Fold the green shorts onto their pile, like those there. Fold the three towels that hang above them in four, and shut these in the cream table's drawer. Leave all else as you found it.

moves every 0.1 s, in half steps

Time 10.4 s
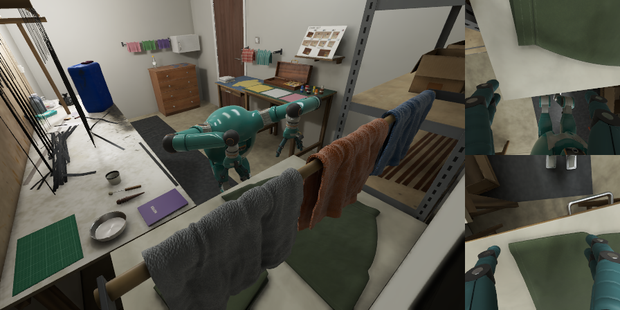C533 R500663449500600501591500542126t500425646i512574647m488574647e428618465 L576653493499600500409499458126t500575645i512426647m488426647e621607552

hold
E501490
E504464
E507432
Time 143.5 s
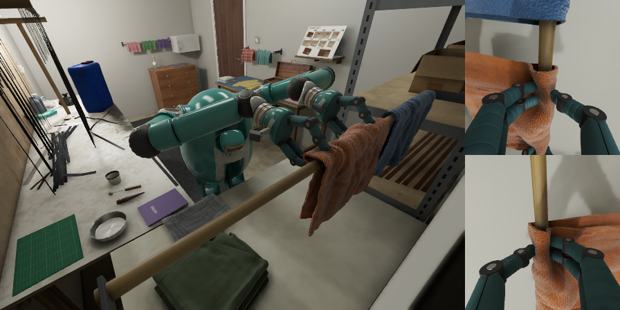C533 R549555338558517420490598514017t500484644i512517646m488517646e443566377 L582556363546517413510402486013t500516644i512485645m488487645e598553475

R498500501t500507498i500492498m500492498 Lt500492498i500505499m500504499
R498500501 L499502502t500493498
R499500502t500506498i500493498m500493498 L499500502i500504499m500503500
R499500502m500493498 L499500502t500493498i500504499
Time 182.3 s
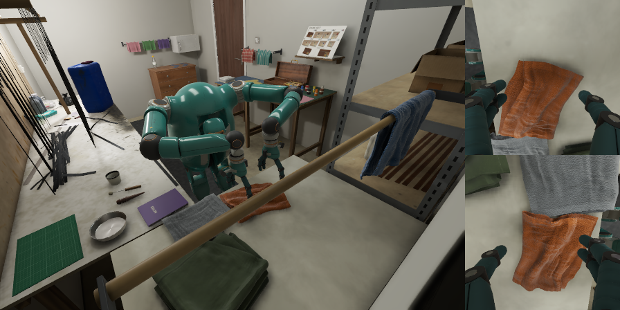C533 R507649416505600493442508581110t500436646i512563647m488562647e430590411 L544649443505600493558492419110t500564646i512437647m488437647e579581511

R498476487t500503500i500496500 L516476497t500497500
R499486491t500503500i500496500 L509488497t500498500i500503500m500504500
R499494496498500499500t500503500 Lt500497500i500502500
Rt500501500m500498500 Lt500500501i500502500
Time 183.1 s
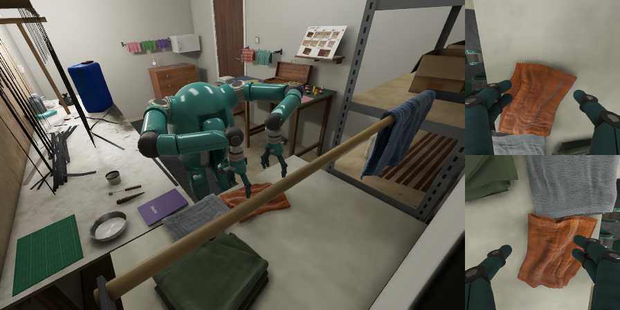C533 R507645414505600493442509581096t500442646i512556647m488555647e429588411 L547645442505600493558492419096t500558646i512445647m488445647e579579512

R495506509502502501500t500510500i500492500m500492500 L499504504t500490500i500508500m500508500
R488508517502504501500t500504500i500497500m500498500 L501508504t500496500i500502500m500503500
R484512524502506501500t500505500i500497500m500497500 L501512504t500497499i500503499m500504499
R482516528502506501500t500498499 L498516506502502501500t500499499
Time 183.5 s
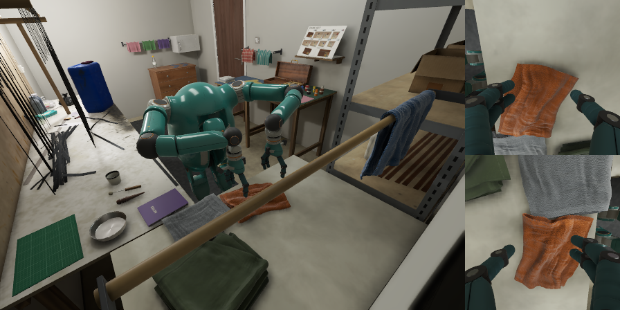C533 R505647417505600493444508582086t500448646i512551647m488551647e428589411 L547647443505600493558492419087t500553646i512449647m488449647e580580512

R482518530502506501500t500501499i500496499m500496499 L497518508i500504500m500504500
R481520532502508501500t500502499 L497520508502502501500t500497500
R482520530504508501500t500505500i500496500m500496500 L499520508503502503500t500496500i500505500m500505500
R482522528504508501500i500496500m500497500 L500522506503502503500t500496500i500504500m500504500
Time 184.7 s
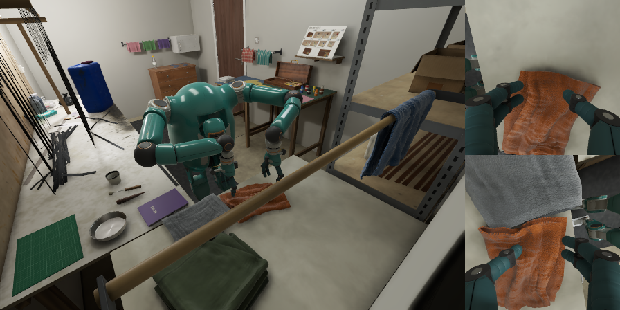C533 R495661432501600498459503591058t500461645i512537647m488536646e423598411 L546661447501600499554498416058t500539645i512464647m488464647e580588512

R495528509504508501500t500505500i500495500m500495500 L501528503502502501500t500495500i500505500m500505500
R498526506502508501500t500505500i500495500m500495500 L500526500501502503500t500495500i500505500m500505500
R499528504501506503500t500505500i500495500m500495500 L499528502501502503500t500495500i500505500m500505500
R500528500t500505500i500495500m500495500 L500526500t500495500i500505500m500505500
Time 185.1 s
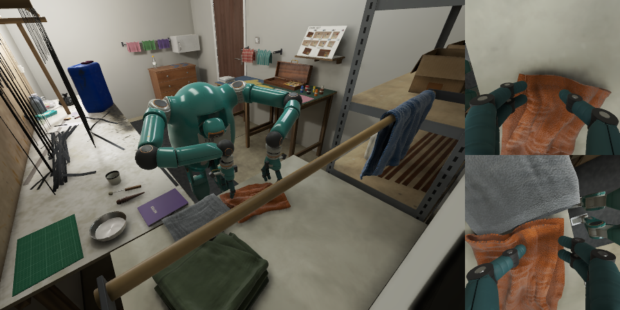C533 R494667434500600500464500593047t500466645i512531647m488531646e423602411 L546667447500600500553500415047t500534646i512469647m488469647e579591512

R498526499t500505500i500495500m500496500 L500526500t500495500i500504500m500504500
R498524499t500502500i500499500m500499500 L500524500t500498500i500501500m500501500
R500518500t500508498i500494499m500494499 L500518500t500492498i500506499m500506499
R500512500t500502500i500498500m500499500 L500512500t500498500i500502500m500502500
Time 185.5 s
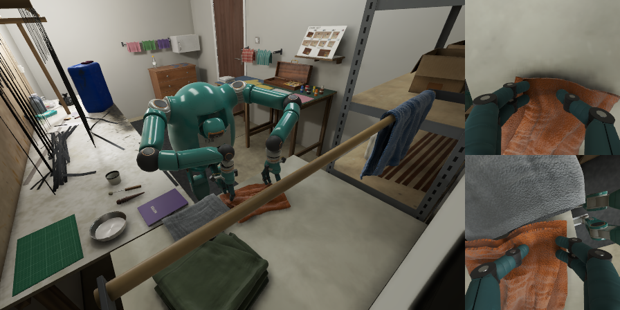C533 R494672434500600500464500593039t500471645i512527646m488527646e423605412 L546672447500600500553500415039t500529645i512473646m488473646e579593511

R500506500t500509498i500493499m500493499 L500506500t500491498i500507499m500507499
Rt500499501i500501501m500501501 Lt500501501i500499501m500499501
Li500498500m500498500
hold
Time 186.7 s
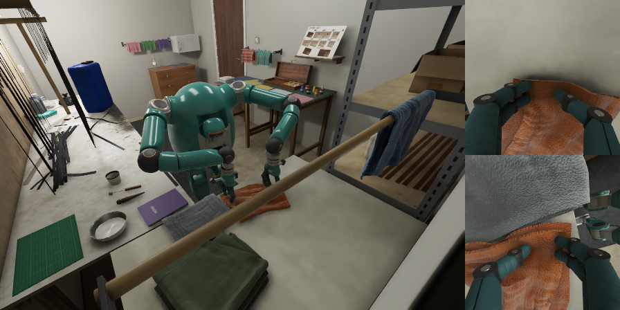C533 R494675434500600500464500593036t500473646i512526647m488526647e423606412 L545675447500600500553500415036t500527646i512474646m488474646e578595511

Rm500501500 Lm500500501
Li500500501
Rm500501500
Rt500503499i500498499m500498499 Lt500497499i500501500m500501500
Rt500508498i500494499m500494499 Lt500490497i500506498m500507498
Rt500514496i500490498m500490498 L503506499t500484495i500511497m500512497
Rt500515495i500489497m500489497 Lt500485495i500511497
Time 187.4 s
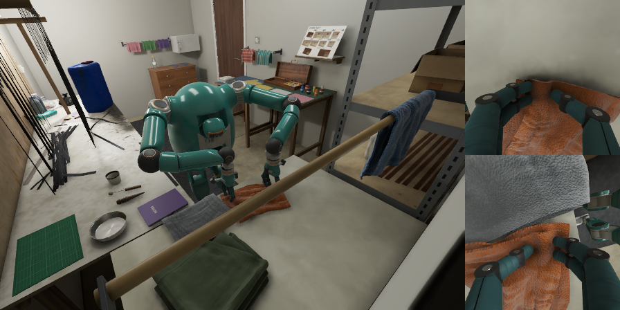C533 R494675434500600500464500593025t500479644i512522645m488521645e423607412 L545676447500600500553500415023t500519643i512479645m488479645e578596511

Rt500516494i500487496m500487496 Lt500486495i500512497m500512497
Rt500509497i500492498m500492498 Lt500493499i500507499m500507499
Rt500501501i500497501m500498501 Lt500499501i500502500m500503500
Rt500498503i500500502m500500502 Lt500502502i500500501m500502500
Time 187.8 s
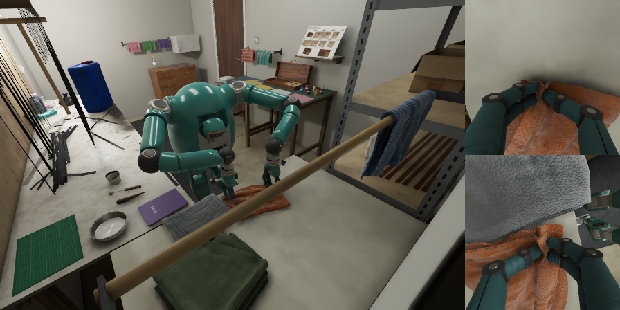C533 R494676434500600500464500593006t500490641i512513643m488513643e423607412 L546676447500600500553500415008t500510641i512487644m488485644e578596511

Rt500496503i500501502m500502502 Lt500503502i500498502m500501501
Rt500495503i500503502m500503502 Lt500508504i500496503m500497502
Rt500493503i500505502m500505502 Lt500508504i500495503
Rt500496502i500503502m500503502 Lt500505503i500498502m500499502
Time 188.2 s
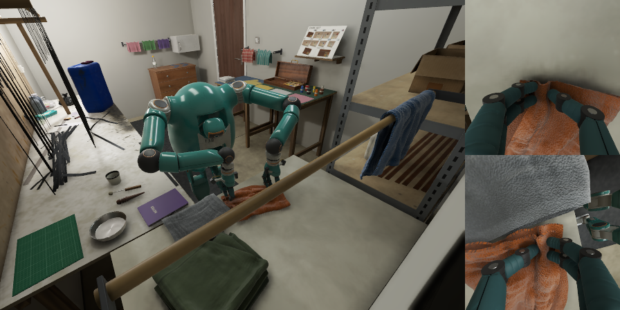C533 R494676434500600500464500593012t500485644i512514645m488514645e423607412 L546676447500600499553500415016t500517645i512484646m488484645e578595511

Rt500500501i500501501m500502501 Lt500497499i500501500m500501500
Rt500505499i500497500m500498500 L499506502t500489496i500507498m500506498
Rt500508497i500495499m500496499 Lt500487495i500508497m500508497
Rt500506498i500496499m500497500 Lt500492497i500506498m500505499
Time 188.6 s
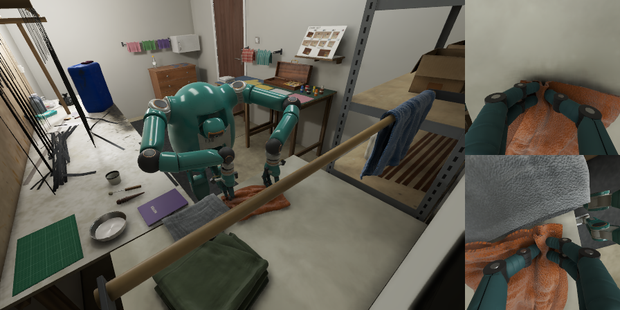C533 R494676434500600500464500593007t500488644i512512645m488512645e423607412 L545676447500600500553500415007t500511643i512488645m488486645e578596511

Rm500497500 L503504499t500494498m500506499
Rt500506498i500495499m500495499 Lt500491496i500507497m500509497
hold
Rt500508497i500494498m500495498 Lt500490495i500509497m500511496
Rt500514494i500489496m500490496 Lt500485492i500513495m500516494
Rt500516492i500487494m500488495 Lt500484492
Rt500518491i500485494m500486495 Li500513494
Ri500484493m500486494 Li500514494m500515494
Rt500518490 Lt500484492
Rm500486494
hold
Lm500516493
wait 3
R501494496 L503496499
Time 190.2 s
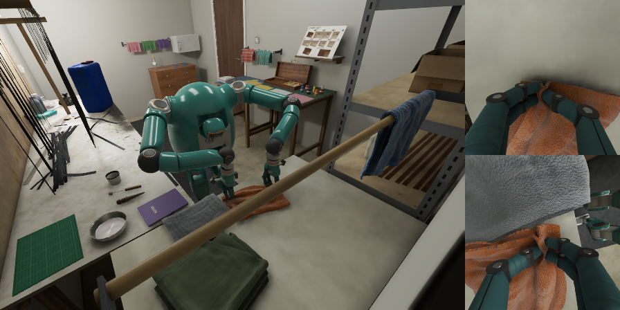C533 R494676434500600500464500593002t500492643i512511645m488510645e423607412 L545676447500600500553500415002t500508642i512489645m488487645e578596511

R504484493500498500500 L503486499
R508472490500496500500 L505472497501498498500
R508464488500494500500 L505462497
R509458486500494500500 L503458497500496500500
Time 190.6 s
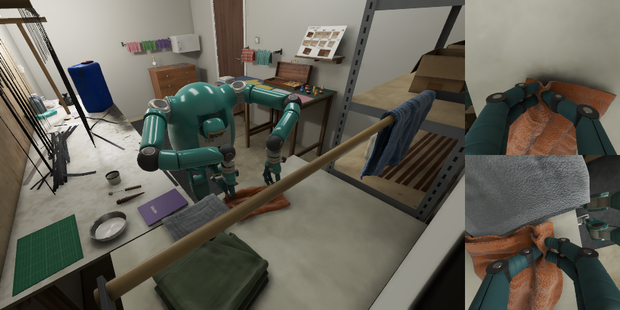C533 R495670432500600500462500592001t500492643i512511645m488509645e424603412 L546670446500600500554500416002t500507642i512490645m488487645e579593511

R511460487500494500500 L503460497
R508468490500496500500 L503468499
R504480493500496500500 L503478499500498500500
R503490497 L501488498
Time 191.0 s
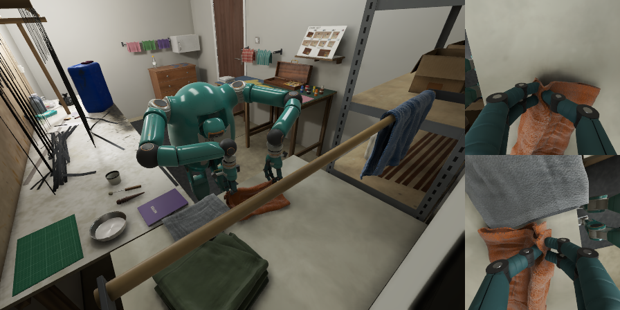C533 R497663430500600500458500591001t500492643i512510645m488509645e424600411 L547663446500600500555499417002t500507642i512490645m488487645e580589512

L500496500
R500500500
hold
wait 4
R503496497 L501496498
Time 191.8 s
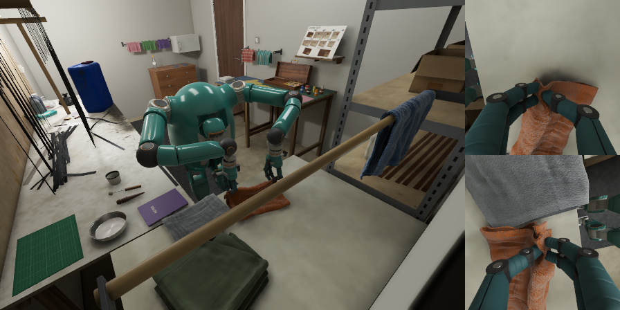C533 R497663430500600500458500591001t500492643i512510645m488509645e424599411 L547663446500600500556499417002t500507642i512490645m488487645e580588512

R504490493 L503490497
R508480488500498500500 L504480495
R512472483498496499500 L506472494498498499500
R516464476498494499500 L509462490
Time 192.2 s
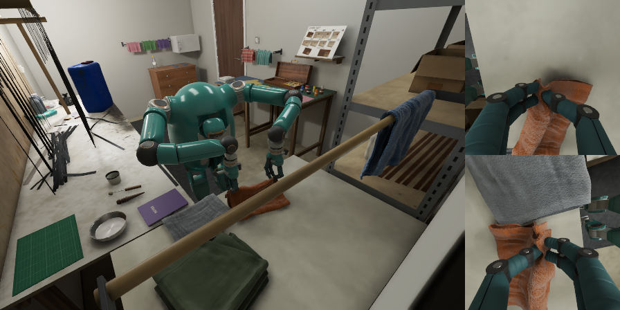C533 R499659427500600499457501590001t500491643i512510645m488509645e425597411 L548659445501600499556499417002t500507642i512490645m488487645e580587512

R520456473498492499500 L513456487497500497500
R523452470497492497500 L513454485497500497500
R523452468497492497500 L513452485
R521454467496494499500 L513452485498498499500
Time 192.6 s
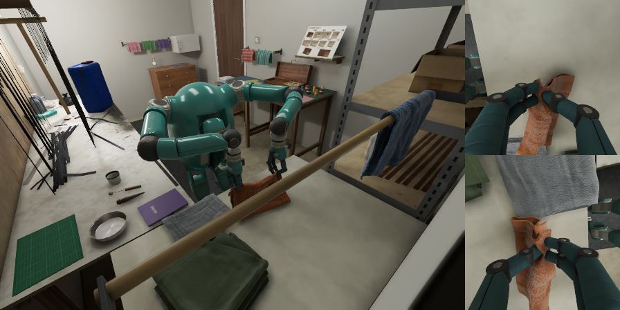C533 R503649420502600497451504587001t500491643i512510645m488509645e428591411 L551649442502600497556497417002t500507642i512490645m488487645e579582512

R523452470496494499500 L513454485497498497500
R523454470496492499500 L513454485497498497500
R523456468497492497500 L513454485497498497500
R523456468497494497500 L514456484496498499500
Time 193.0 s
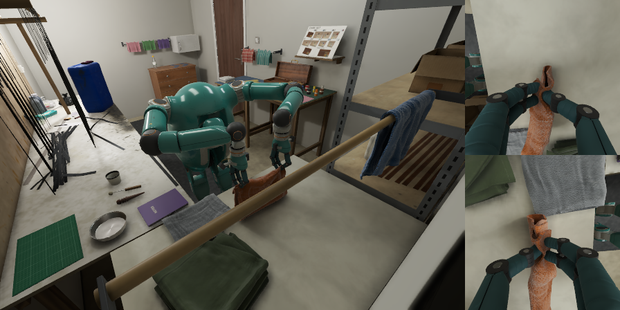C533 R509639413504600495447506585001t500491643i512510645m488509645e432586412 L554639439504600495557494418002t500508642i512490645m488487645e579577511

R523456470496494499500 L514458484496498499500
R523458470496494499500 L513458485497500497500
R523460470496494499500 L513460485497500497500
R517466474496496499500 L511466487
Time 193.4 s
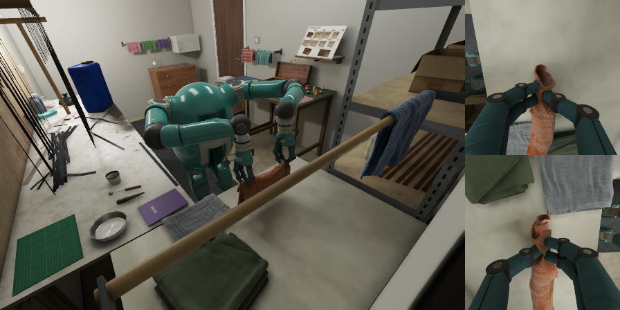C533 R514630407505600493443509582001t500491643i512510645m488509645e436581413 L557630435506600492558491419002t500508642i512490645m488487645e578573511

R513474479496496499500 L508474490498498499500
R509484486 L507482492
R507488492 L504490495
L501496498
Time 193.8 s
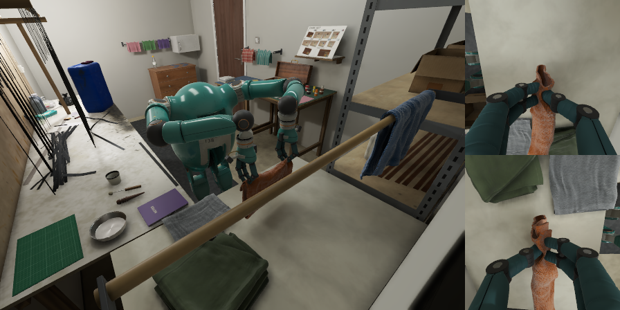C533 R516625403506599491442510581001t500491643i512510645m488508644e439579414 L558625434506599492558490419002t500508642i512490645m488487645e577571510

hold
L500500500
hold
hold
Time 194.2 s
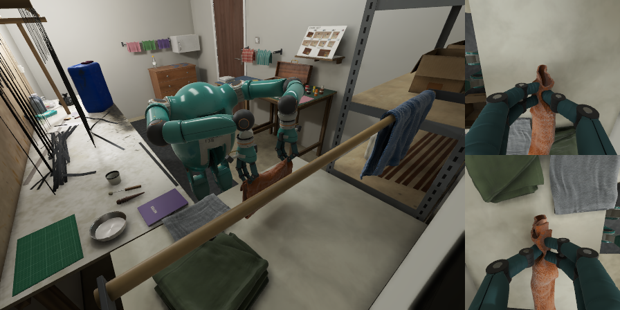C533 R516625403506599491442511581001t500491643i512510645m488508644e439578414 L558625434506599492558490419002t500508642i512490645m488487645e577571510

hold
hold
hold
hold
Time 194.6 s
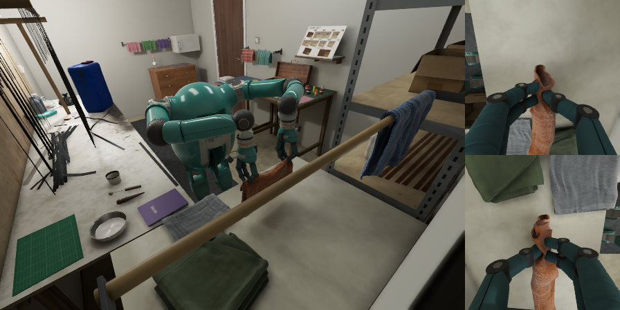C533 R516625403506599491442511581001t500491643i512510645m488508644e439578414 L558625434506599492558490419002t500508642i512490645m488487645e577571510

hold
hold
hold
hold
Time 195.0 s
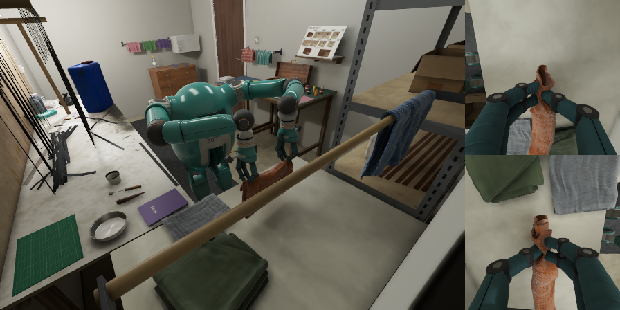C533 R516625403506599491442511581001t500491643i512510645m488508644e439578414 L558625434506599492558490419002t500508642i512490645m488487645e577571510

hold
hold
hold
hold
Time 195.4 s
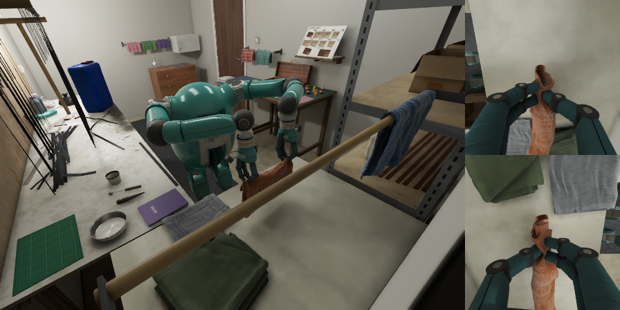C533 R516625403506599491442511581001t500491643i512510645m488508644e439578414 L558625434506599492558490419002t500508642i512490645m488487645e577571510

hold
hold
hold
hold
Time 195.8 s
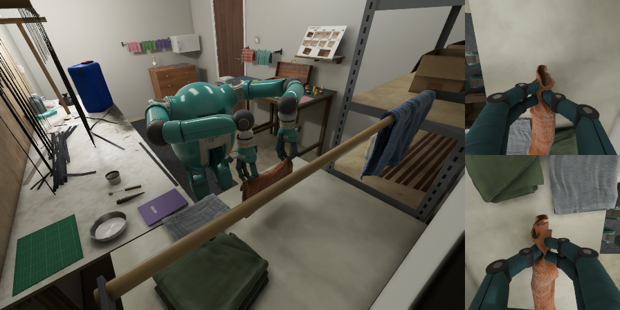C533 R516625403506599491442511581001t500491643i512510645m488508644e439578414 L558625434506599492558490419002t500508642i512490645m488487645e577571510

hold
hold
hold
hold
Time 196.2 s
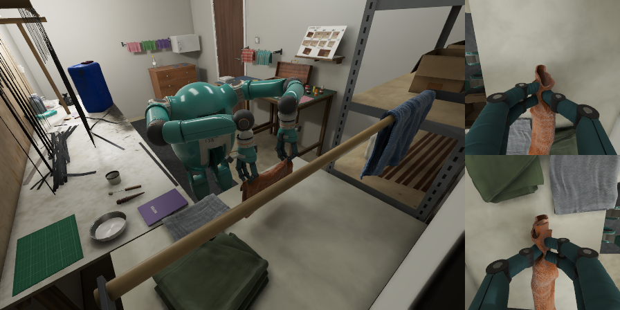C533 R516625403506599491442511581001t500491643i512510645m488508644e439578414 L558625434506599492558490419002t500508642i512490645m488487645e577571510

hold
hold
hold
hold
hold
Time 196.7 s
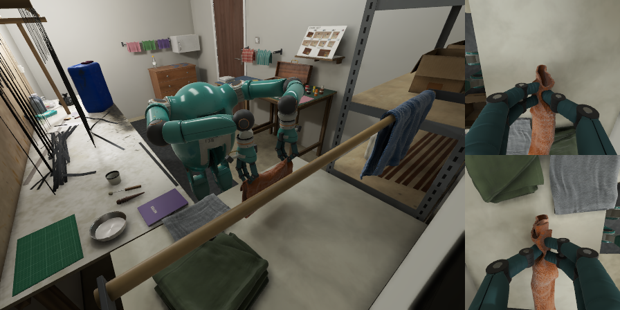C533 R516625403506599491442511581001t500491643i512510645m488508644e439578414 L558625434506599492558490419002t500508642i512490645m488487645e577571510

hold
hold
hold
R501506498502498501500 L503506499
R504512495 L503512497
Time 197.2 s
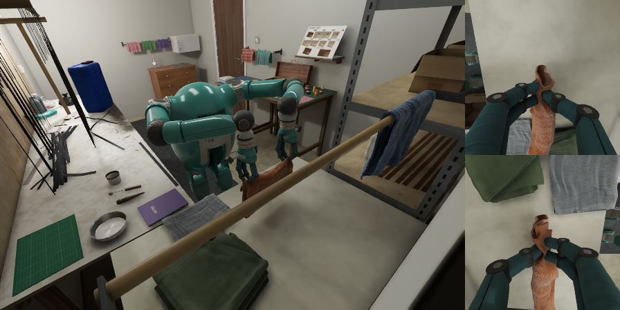C533 R516626403506600492442510581001t500491643i512510645m488508644e439579414 L558626433506599492558490419002t500508642i512490645m488487645e577571510

R504524493504500501500 L504522493504500501500
R505532491505500504500 L505532491505500504500
R505542491507500504500 L507542492507500504500
R506546494507500504500 L506546494507500504500
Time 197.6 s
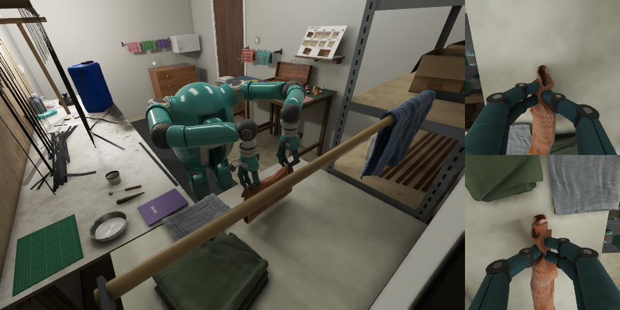C533 R517634401503600496442505581001t500492643i512510645m488509645e441582415 L559634432503600496558495419002t500507642i512490645m488487645e576575507

R503544497508500507500 L503542497508500507500
R500538500508500507500 L500538500510500508500
R492532510512500508500 L492534510512500508500
R485530520515500511500 L486530518515500511500
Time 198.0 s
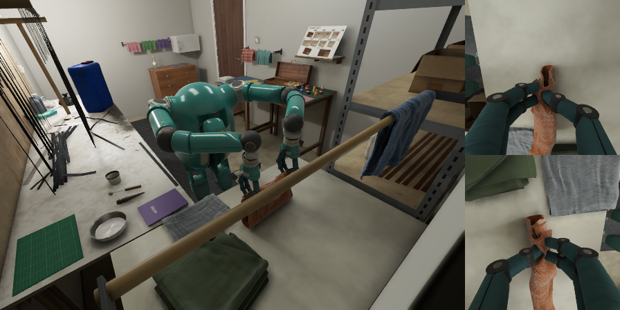C533 R516642403497600504442495581001t500492643i512510645m488509645e445587416 L558642433497600504558505419002t500507642i512489645m488487645e574580504

R480526527517500512500 L481526525517500512500i500515494
R480524529517500512500 L480524529517500512500
R479524531517500512500 L477522530515500511500m500517493
R479524531517500512500 L477522530515500511500t500484492
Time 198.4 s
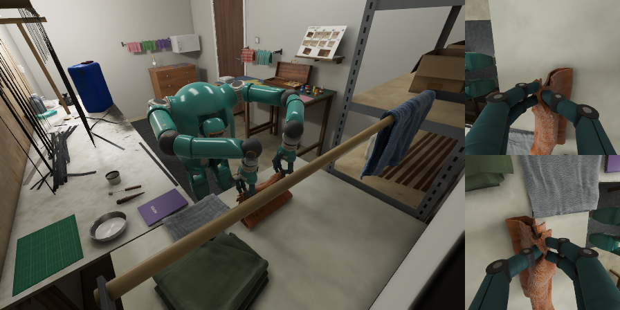C533 R512647409488598517443479579001t500492643i512511645m488509645e446590417 L554647440488598516557520420002t500507642i512489645m488487646e574584504

R478522529515500511500 L478522529517500512500
R478520529515500511500 L480522529517500512500
R477522530515500511500 L479522531515498511500i500516493
R479520531515500511500 L479520531515500511500m500518492
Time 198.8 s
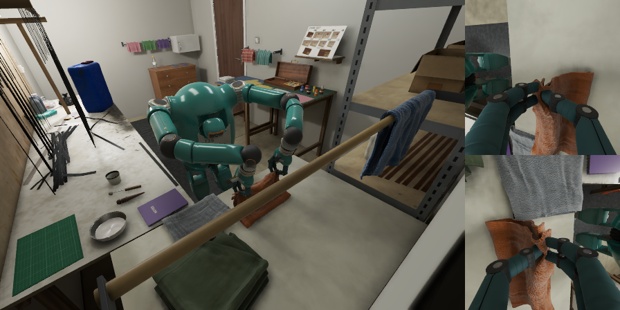C533 R507651416480594528445466576001t500492643i512511645m488509645e445594417 L549651446480594528555534424002t500507642i512489646m488487646e573588503

R479518531515500511500i500484493e496506499 L479518531513500511500
R477518530514500509500e495498496 L477518530513500511500e503510503
R477516532512500508500t500517491 L477518532512500508500
R476514534510500508500 L475512532510500508500t500484492
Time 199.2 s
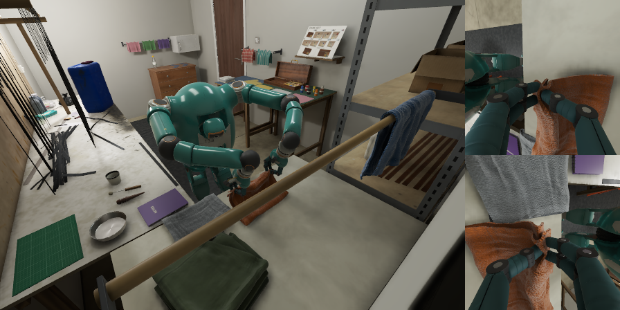C533 R502655423474589536448455573000t500492642i512511645m488509645e444596416 L544655453474589536552545427001t500506642i512489646m488487646e574590504

R474516534510500508500m500486493 L475516536510500508500
R477514532511500506500 L476516534510500508500
R480516529511500506500t500517491e489506496 L478516529510500508500i500518492
R483516526510500508500e497496497 L482516523510500508500
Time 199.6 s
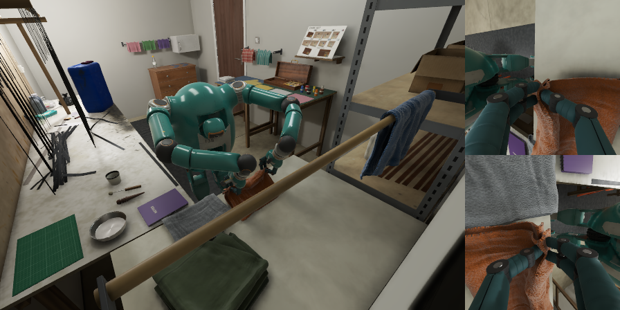C533 R497658430469585543450447569000t500493642i512511646m488509645e441599415 L539658460469585543549553431001t500506642i512488646m488487647e576594506

R487518519506500506500e498500499 L486518518507500504500
R492520512505500504500 L491520514505500504500
R493522508 L493522508
R494526506500500500500 L496528507500498500500
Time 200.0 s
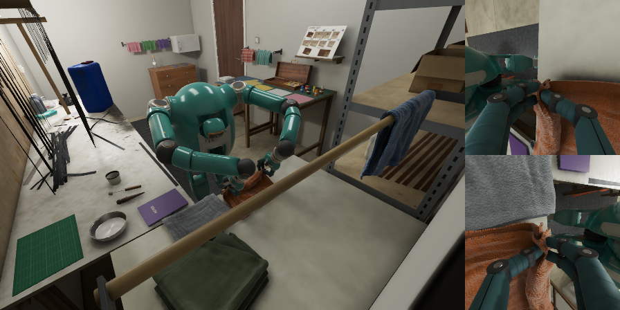C533 R495663433467583546452444567000t500493642i512511646m488510645e441600415 L537663463467583545548556433001t500506642i512488646m488487647e576597507

R497526503493500496500 L499526504494500494500
R500524500488500492500 L499522502488500492500
R500520500485500489500 L500520500484500491500
R500520500485500489500 L500520500485500489500
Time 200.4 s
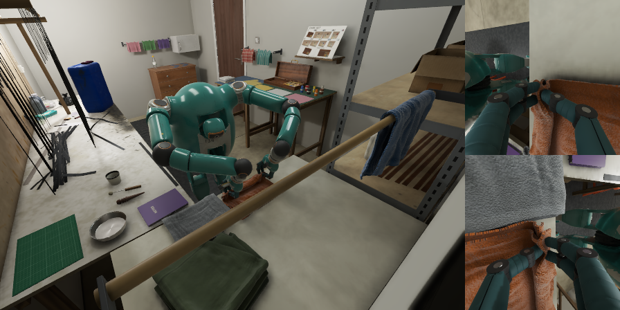C533 R494668433473588538448453572000t500493643i512511646m488509645e438601414 L537668463473588538552547428001t500506642i512489646m488487647e577598509

R501516498487500489500 L501516498487500489500
R503512497489500490500 L501512498488500492500t500484491
R503508499492500493500 L503508499491500495500
R501506498495500496500 L503506499495500496500
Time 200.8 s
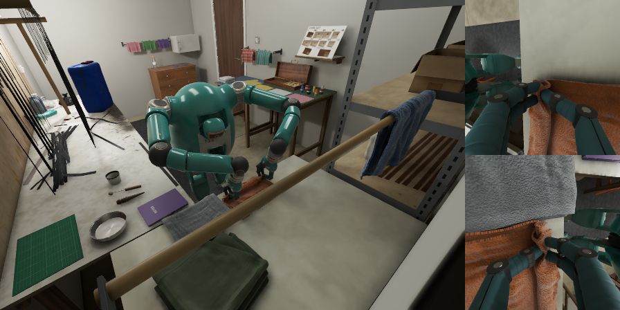C533 R495670433478592531446462575000t500492643i512511646m488509645e435601413 L537670463478592531554538425001t500506642i512489646m488487646e579597511

Lm500519492
hold
hold
R500494500 L500494500t500483491
R500488500501500503500 L500488500502500501500
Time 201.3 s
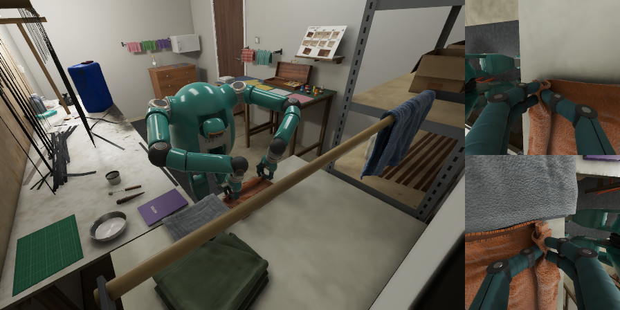C533 R495670432478593531446462575000t500492643i512511646m488509645e434600413 L537670463478593531554538425001t500506642i512489646m488487647e579597511

R502478501503500503500 L501478498503500503500
R503472499505500504500 L501472498505500504500
R503466497507500504500 L503466497507500504500
R503466497508500507500 L503466497509500505500
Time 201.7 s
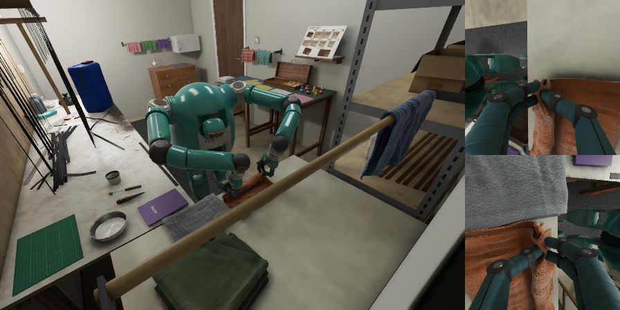C533 R495664432475591535447458574000t500493643i512511646m488509645e436598413 L537664462475591534553542426001t500506642i512489646m488487647e579595511

R503472497510500508500 L502472494510500508500m500519491
R504480495510500508500 L502480494510500508500
R504490495509500505500m500485493 L504490495508500507500
R504502495507500504500 L506502494507500504500
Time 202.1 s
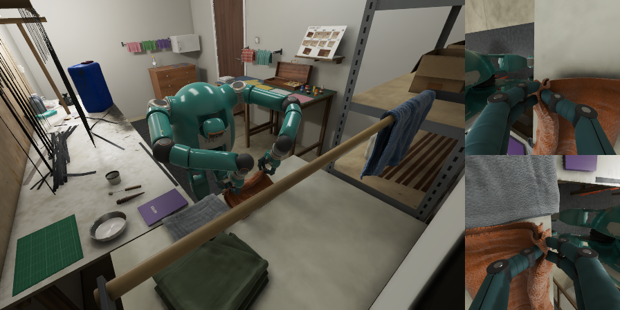C533 R496660431471587541449450570000t500493643i512511646m488509645e439597414 L538660461471587540550550429001t500506642i512489646m488487647e577594508

R503514492505500504500 L504514493505500504500
R505522491503500503500i500483492 L506522494504500501500
R508524490t500517491 L508524490
R508524488498500499500 L510524489498500499500
